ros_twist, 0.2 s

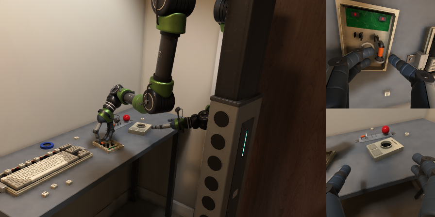R 289 -59 895, 94 -4 -34, -5 -100 -1, 111, tips 0 -65 145, 12 64 147, -12 64 147. L 442 217 843, 0 15 -99, -1 99 15, 28, tips 0 23 145, 12 -19 146, -12 -25 147. Base. Camera -537 1038 1417, 58 -76 -30, -78 -62 8

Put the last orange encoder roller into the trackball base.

right_twist: {linear: {x: 0.000, y: 0.000, z: 0.000}, angular: {x: 0.00, y: 0.00, z: 0.00}}
right_gripper: {position: 0.112}
right_thumb: {thumb_x: 0.000, thumb_y: 0.000, thumb_z: 0.000}
right_index: {index_x: 0.000, index_y: 0.000, index_z: 0.000}
right_middle: {middle_x: 0.000, middle_y: 0.000, middle_z: 0.000}
left_twist: {linear: {x: 0.056, y: -0.071, z: 0.146}, angular: {x: -0.07, y: -0.01, z: -0.49}}
left_gripper: {position: 0.028}
left_thumb: {thumb_x: 0.000, thumb_y: -0.005, thumb_z: 0.000}
left_index: {index_x: 0.000, index_y: 0.000, index_z: 0.000}
left_middle: {middle_x: 0.000, middle_y: 0.007, middle_z: 0.000}
cmd_vel: {linear: {x: 0.000, y: 0.000}, angular: {z: 0.00}}
